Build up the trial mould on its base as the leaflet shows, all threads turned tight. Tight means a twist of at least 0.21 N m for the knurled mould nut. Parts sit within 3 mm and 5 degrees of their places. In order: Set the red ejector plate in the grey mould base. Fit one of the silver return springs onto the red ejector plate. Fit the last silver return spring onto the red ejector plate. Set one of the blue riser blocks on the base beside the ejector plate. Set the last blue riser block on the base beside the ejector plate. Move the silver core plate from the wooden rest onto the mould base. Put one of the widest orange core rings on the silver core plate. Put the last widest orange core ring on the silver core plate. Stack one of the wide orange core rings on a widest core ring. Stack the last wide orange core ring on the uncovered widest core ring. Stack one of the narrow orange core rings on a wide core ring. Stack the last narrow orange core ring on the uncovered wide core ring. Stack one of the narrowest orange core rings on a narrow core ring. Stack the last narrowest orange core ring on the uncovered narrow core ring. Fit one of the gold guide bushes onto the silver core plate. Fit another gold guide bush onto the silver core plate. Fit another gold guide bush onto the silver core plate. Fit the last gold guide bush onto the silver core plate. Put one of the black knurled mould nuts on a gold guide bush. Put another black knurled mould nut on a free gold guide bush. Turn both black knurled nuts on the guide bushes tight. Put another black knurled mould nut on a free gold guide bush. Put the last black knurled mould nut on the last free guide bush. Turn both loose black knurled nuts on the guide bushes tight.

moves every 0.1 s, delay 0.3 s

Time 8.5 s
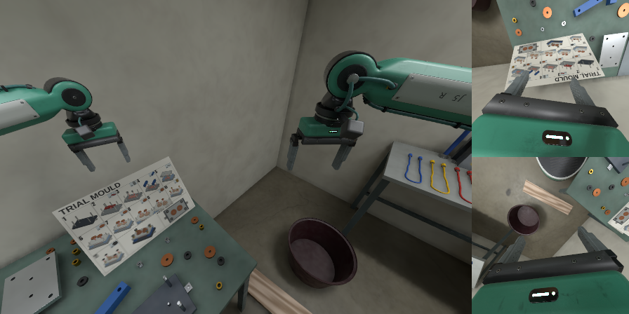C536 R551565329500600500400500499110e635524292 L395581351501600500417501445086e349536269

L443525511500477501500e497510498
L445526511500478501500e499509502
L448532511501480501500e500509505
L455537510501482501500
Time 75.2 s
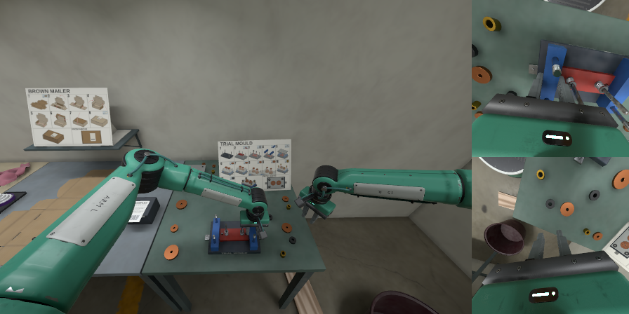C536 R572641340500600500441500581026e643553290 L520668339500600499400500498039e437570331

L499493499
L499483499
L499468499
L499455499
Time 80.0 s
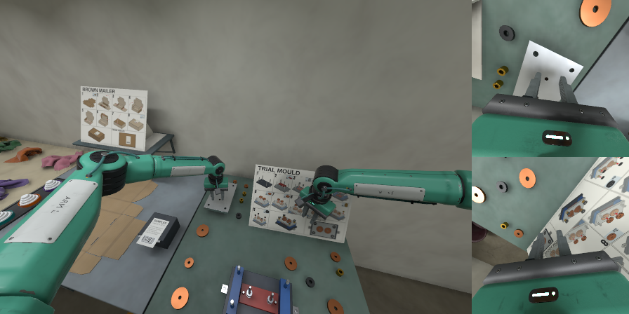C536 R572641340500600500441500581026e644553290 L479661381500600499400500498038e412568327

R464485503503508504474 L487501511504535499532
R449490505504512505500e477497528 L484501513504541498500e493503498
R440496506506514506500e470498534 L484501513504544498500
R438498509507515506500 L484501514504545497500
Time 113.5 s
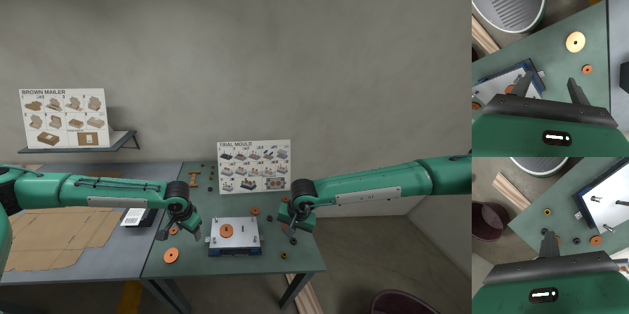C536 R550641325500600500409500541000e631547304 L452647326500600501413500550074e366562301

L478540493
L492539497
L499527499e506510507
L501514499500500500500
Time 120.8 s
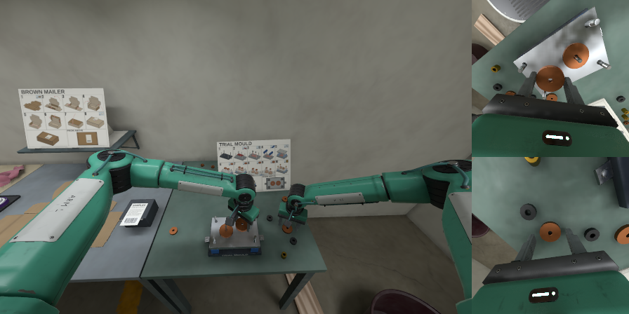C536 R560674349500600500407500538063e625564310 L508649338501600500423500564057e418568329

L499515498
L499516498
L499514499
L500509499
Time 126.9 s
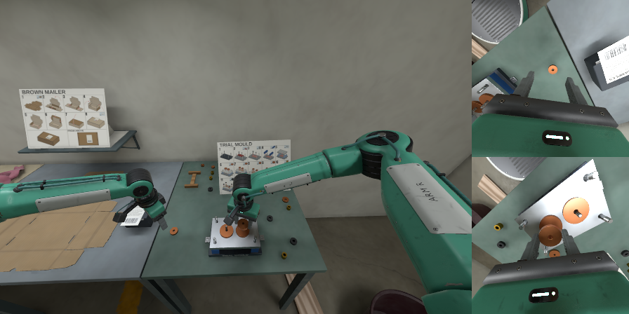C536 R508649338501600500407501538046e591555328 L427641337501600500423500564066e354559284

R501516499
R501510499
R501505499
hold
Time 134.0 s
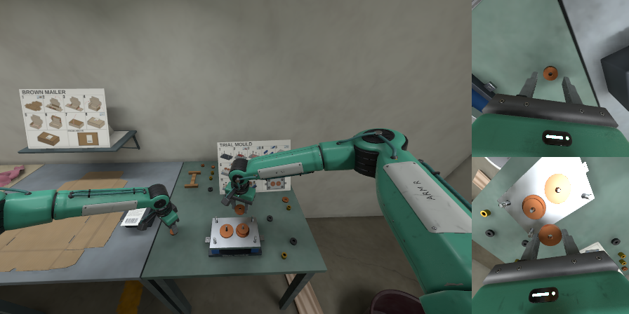C536 R501643347501600500407501538046e585553330 L429668346500600500421500561052e363571296

R491508488e488505502
R499506496e496504501
R501502499e500500500
Re499501500
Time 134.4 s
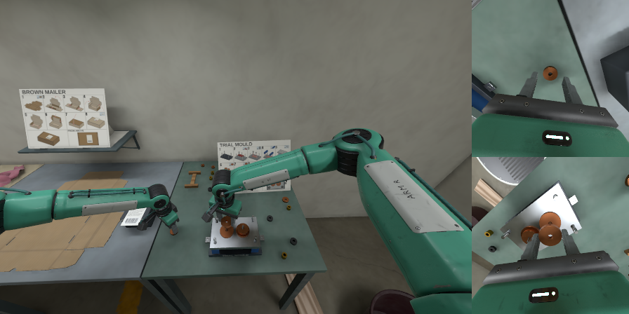C536 R491645337501600500407501538046e577555331 L429668346500600500421500561052e363571296

L500499499
hold
hold
R502499499
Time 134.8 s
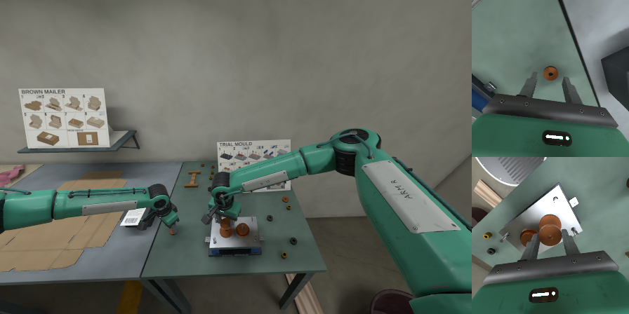C536 R491645337500600500407500538046e576554331 L429668346500600500421500561052e363571295

L500499499
hold
R501499499
hold
hold
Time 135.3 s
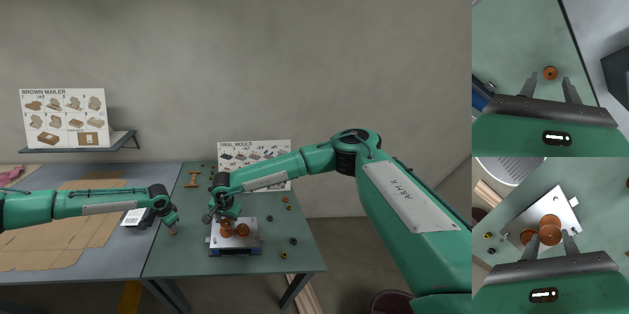C536 R491646337500600500407500538046e576554331 L429668346500600500421500561052e363571295

R502502499 L502503500
R502506499 L502509500
R502506499 L502514501
R501504499 L502517501
R501505499 L502515500
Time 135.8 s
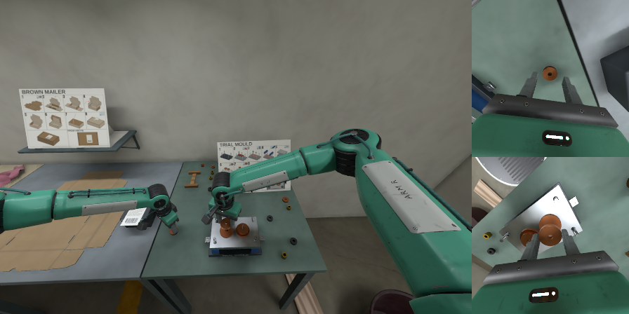C536 R491647337500600500407500538046e576555331 L429669347500600500421500561052e363572296

R501507499 L501511499
R501512499
R501516499 L501500499
R501514499
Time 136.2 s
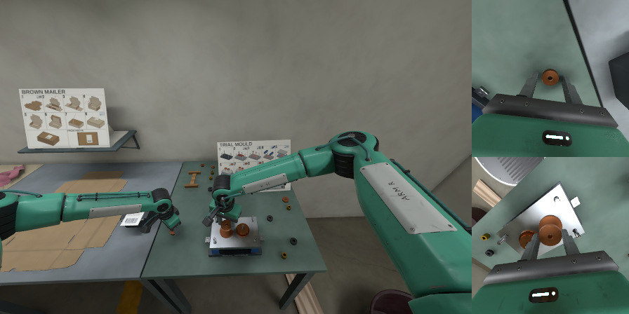C536 R491650337500600500407500538046e576557331 L430676347500600500421500561052e365575297

R501508499
R501503499
hold
hold
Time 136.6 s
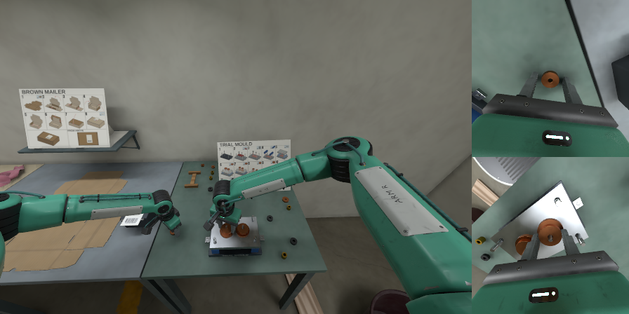C536 R491656337500600500407500538046e575561331 L430677347500600500421500561052e365576297

L501499499500500500460
L501499499500500500460
L501499499500500500460
L501499499500500500490
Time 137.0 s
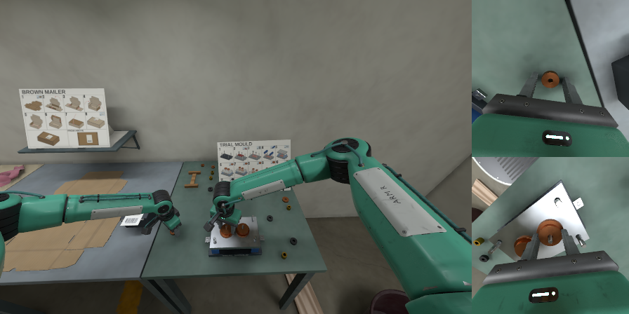C536 R491656337500600500407500538046e575561332 L430677347500600500421500561047e365576297

L501499499500500500490
L501499499500500500490
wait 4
R501500499500500500510
R501500499500500500509
hold
hold
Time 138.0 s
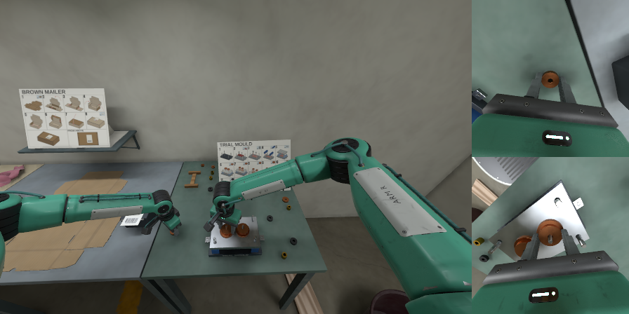C536 R491656337500600500407500538047e575561332 L430677347500600500421500561035e365576297

R501495499
R501489499
R501476499 L501495499e502496503
R501461499 L501487499
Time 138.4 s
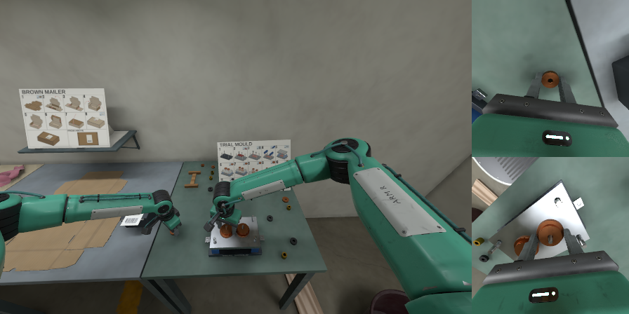C536 R491656337500600500407501538055e575561332 L430677347500600500421500561035e365576297

R508453504501501500497 L504474499
R519453511500502500500 L510459497
R532467520500503500500e531480492 L523452496
R543492527500504500500e534495492 L538455494e512483516
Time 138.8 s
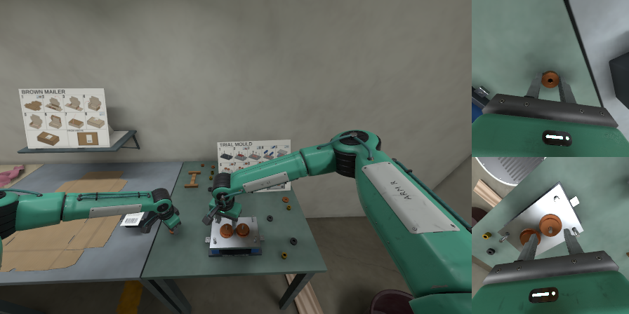C536 R493642338500600500408500538054e579553331 L430672347501600500421501561035e365573297

R548513531500505500500e534508492 L550463492e523487525
R549522532500505500500e531514492 L557471492e529490529
R548524532500504500500e528515492 L560477490e535494532
R547523531500504500500 L560477490e538494531
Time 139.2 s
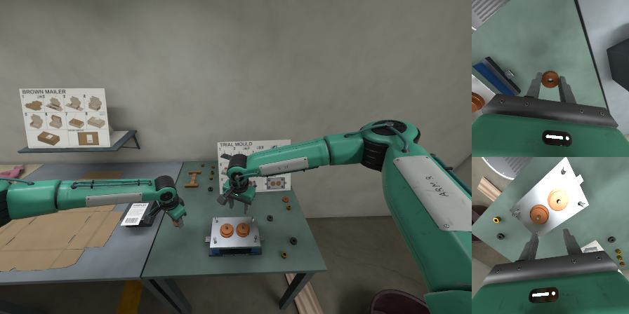C536 R509636350500600500410500544052e593549327 L445653345500600500421500561035e368565302

R547522530500504500500 L560477490
R547523530500505500500 L560478489
R547523531501505500500 L556485490
R547523530501504500500 L549500492e544504521
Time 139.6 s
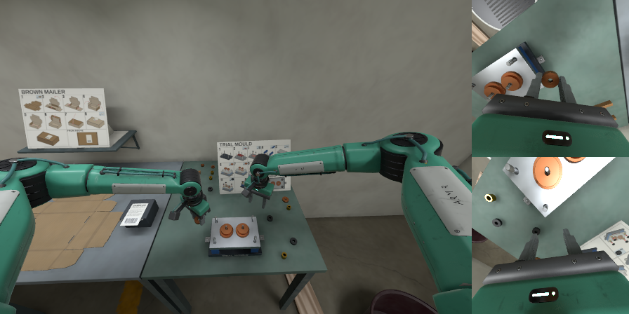C536 R529646363500600499413500549052e605555323 L470643340500600500421500561035e384562315

R546523531501504500500 L535511494
R545523531501505499500 L516516496
R544522529500505499500 L503514498
R539518527500504500500
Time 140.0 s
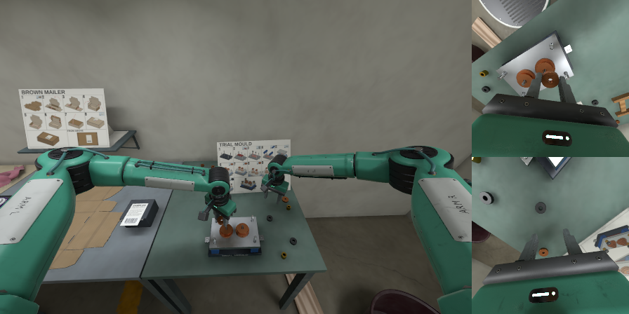C536 R549657377499600500416499555052e611562320 L491643337500600499421500561035e401564324

R531514521501503500500 L498500499501500500500
R521509513
R511505507
hold
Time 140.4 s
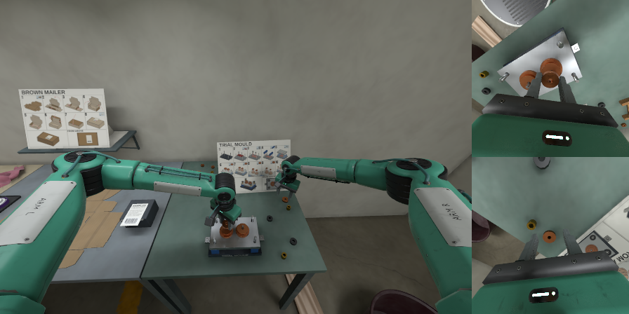C536 R566666389500600500420500560052e612570318 L492646337500600500421500561035e403566324

hold
hold
hold
hold
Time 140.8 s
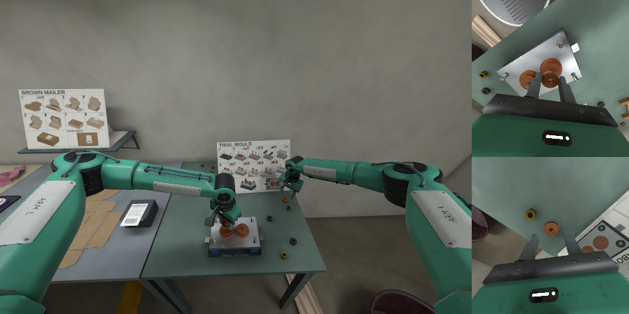C536 R569668391500600500420500560052e612571319 L492646337500600500421500561035e403566324

R499498499500501500500
R498498499 L498499499
R498498499
hold
hold
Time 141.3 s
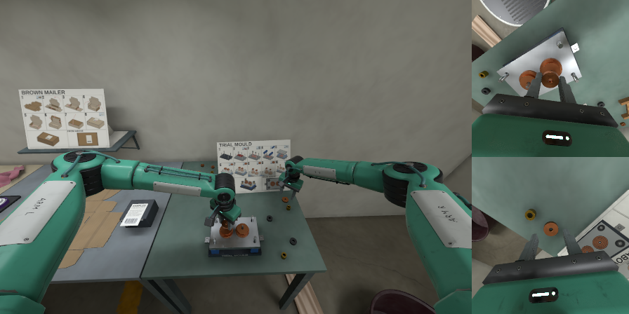C536 R569668391500600500421500561052e611571319 L492646337500600500421500561035e402566324

R500503499 L500503499
R500509499 L499506500
R500515500 L499506500
R500517500e490511503 L499504499
R500515499e490509504 L499505499
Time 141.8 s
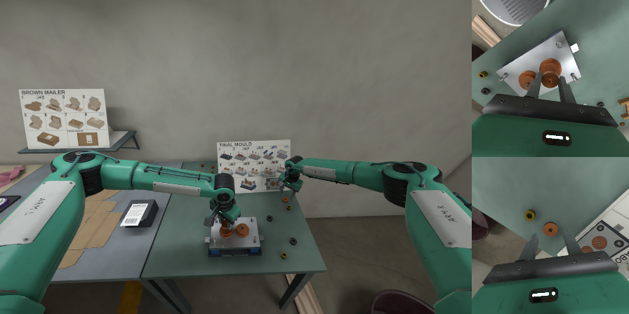C536 R569669391500600500421500561052e611572319 L492647337500600500421500561035e403567324

R500510499 L500507499
L500509499
R499500499 L500509499
R499499499 L499508498
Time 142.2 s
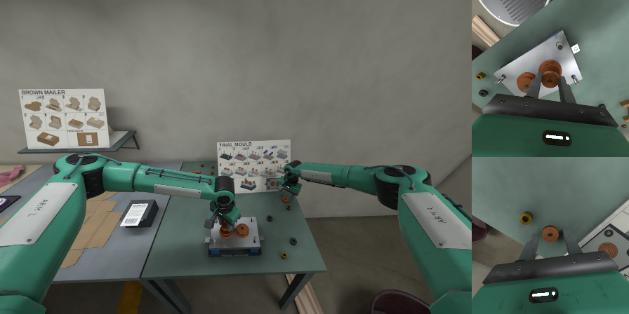C536 R569676392500600500421500561052e608575320 L491650337500600500421500561035e403569324

L499505499
hold
hold
R500499499500500500460
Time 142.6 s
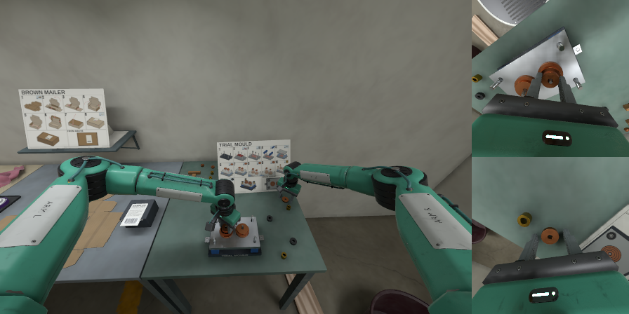C536 R569677392500600500421500561052e608576320 L491654337500600500421500561035e403571324

R500499499500500500460
R499499498500500500460
R499498498500500500466
hold
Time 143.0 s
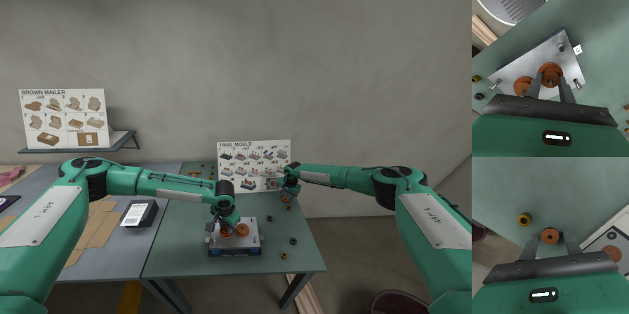C536 R569677392500600500421500561034e608576320 L491654337500600500421500561035e403571324

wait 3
L500500499500500500510
hold
hold
L499499499
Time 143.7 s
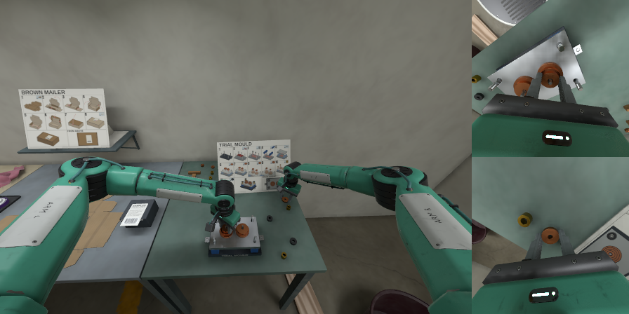C536 R569677392500600500421500561034e608576320 L491654337500600500421500561035e403571324

R500495499 L499495498
R500489499 L499489498
R497477497 L499477499e496487500
R493463494 L497462499e495476500
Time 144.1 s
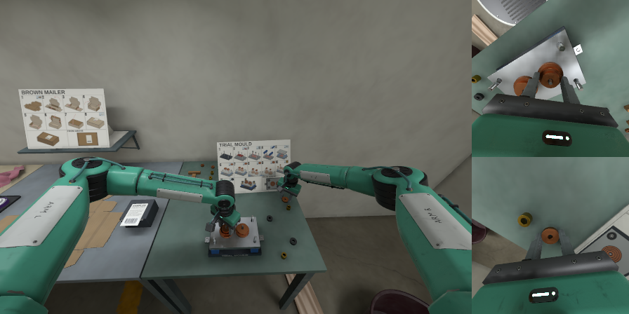C536 R569677392500600500421500561034e608575320 L491655337500600500421500561045e403571324

R486456487 L484461498
R476457478 L464474498
R465464470 L447489498
R458473465 L439500499
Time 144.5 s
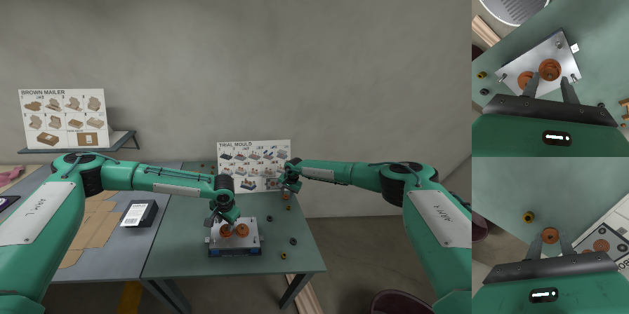C536 R567665390500600500421499561034e613567318 L490642337500600500421500561045e399562323

R456481462e493485504 L441506499e455500470
R456483461e490486506 L447507498e461499472
R457484461e487487507 L459505498e469499476
R457484461e484489508 L473503498
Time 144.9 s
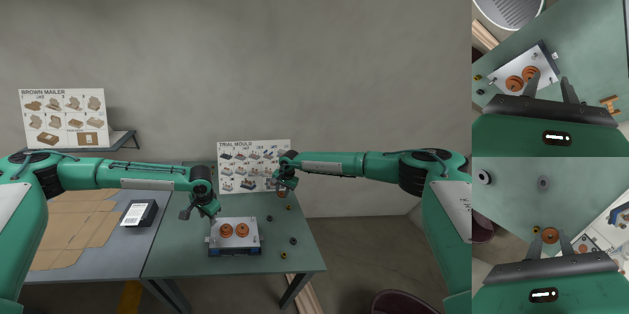C536 R552651377500600501421500561034e614558318 L468639337500600500421500561045e378560311

R457484462e482493509 L485501499
R457483462e481493509
R457483461e477492510
R457484461e472492511
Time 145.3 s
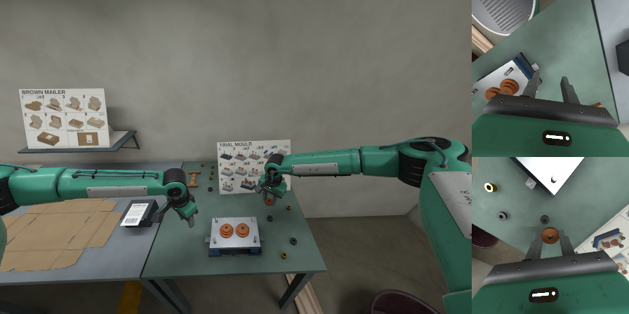C536 R534645361500600500421500561034e609552321 L452641337500600500421500561045e369560303

R461492465e471497511
R468508471e474505510
R479517480
R491518490
